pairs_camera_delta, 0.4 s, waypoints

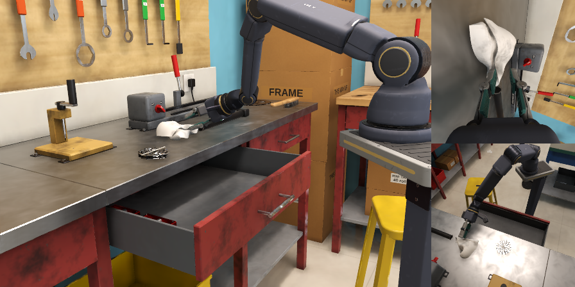R -73 -72 1266, -73 31 61, -38 -93 1, 27. Camera 438, -3 -97 -25

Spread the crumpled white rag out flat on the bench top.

position x=+1 y=-2 z=+10 rotation rx=+1.5 ry=-9.4 rz=+0.5
